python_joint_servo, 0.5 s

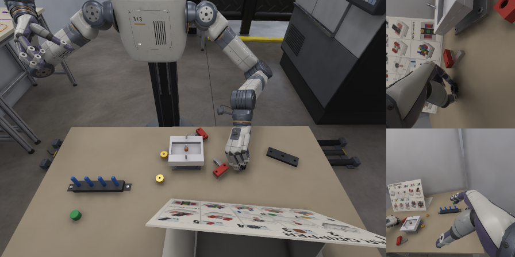R joints 28 55 19 139 -100 87 -101, 426 -239 318, 26 74 -62, 96 -27 8, 96, tips 15 -12 123, 24 105 124, 6 106 125, -10 40 67, -22 39 60. L joints 28 48 -26 105 36 -62 -21, 616 337 15, 37 42 -83, -75 66 0, 13, tips 15 -27 125, 15 -67 125, 7 -44 74, -10 -40 66, -22 -39 59. Torso joints 626. Camera 980 152 607, -67 2 -74, 2 100 1
right.servo_j([0.492, 0.961, 0.340, 2.419, -1.747, 1.526, -1.769])
right.gripper.move(0.096)
right.move_thumb(0.015, -0.012, 0.123)
right.move_index(0.024, 0.105, 0.124)
right.move_middle(0.006, 0.106, 0.125)
right.move_ring(-0.010, 0.040, 0.067)
right.move_little(-0.022, 0.039, 0.060)
left.servo_j([0.489, 0.843, -0.459, 1.825, 0.622, -1.074, -0.372])
left.gripper.move(0.013)
left.move_thumb(0.015, -0.027, 0.125)
left.move_index(0.015, -0.067, 0.125)
left.move_middle(0.007, -0.044, 0.074)
left.move_ring(-0.010, -0.040, 0.066)
left.move_little(-0.022, -0.039, 0.059)
torso.move(0.626)

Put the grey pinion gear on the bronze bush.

right.servo_j([0.493, 0.962, 0.338, 2.418, -1.747, 1.526, -1.769])
right.move_index(0.023, 0.106, 0.124)
right.move_ring(-0.010, 0.040, 0.066)
right.move_little(-0.021, 0.039, 0.059)
left.servo_j([0.484, 0.841, -0.460, 1.821, 0.617, -1.066, -0.373])
left.gripper.move(0.000)
left.move_thumb(0.017, -0.048, 0.118)
left.move_index(0.018, -0.046, 0.119)
left.move_middle(0.007, -0.044, 0.071)
left.move_ring(-0.010, -0.040, 0.063)
left.move_little(-0.021, -0.040, 0.056)
